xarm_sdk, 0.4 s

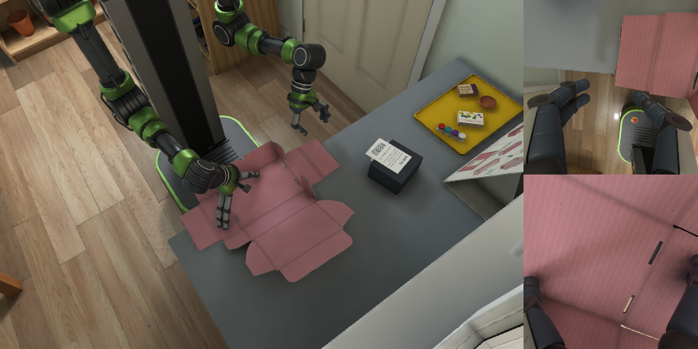R 504 -72 719, 24 10 -97, 44 -90 1, 126, tips 0 -103 127, 12 102 129, -12 103 128. L 446 256 795, 31 18 -93, 0 -98 -19, 59, tips 0 39 146, 12 -37 147, -12 -37 147. Base. Camera 1076 -256 1845, -47 22 -86, 55 83 -9
right.set_servo_cartesian([504.3, -72.2, 719.0, 179.2, -14.8, 26.1])
right.set_gripper_position(850)
right.move_thumb(0.0, -102.9, 126.7)
right.move_index(11.5, 102.2, 128.7)
right.move_middle(-11.5, 102.8, 128.1)
left.set_servo_cartesian([445.8, 255.9, 795.2, -168.5, -17.5, -3.7])
left.set_gripper_position(400)
left.move_thumb(0.0, 39.2, 145.8)
left.move_index(11.5, -37.3, 146.8)
left.move_middle(-11.5, -37.3, 146.8)
base.move(0.0, 0.0, 0.0)

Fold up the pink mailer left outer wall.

right.set_servo_cartesian([504.3, -73.9, 709.7, 179.7, -14.6, 25.4])
right.move_thumb(0.0, -98.3, 130.4)
right.move_index(11.5, 102.2, 128.9)
right.move_middle(-11.5, 97.2, 131.7)
left.set_servo_cartesian([439.5, 273.4, 759.6, -162.8, -22.3, -19.6])
left.set_gripper_position(402)
left.move_thumb(0.0, 39.7, 146.2)
left.move_index(11.5, -38.2, 147.0)
left.move_middle(-11.5, -38.2, 147.0)
base.move(0.0, -0.2, 0.0)
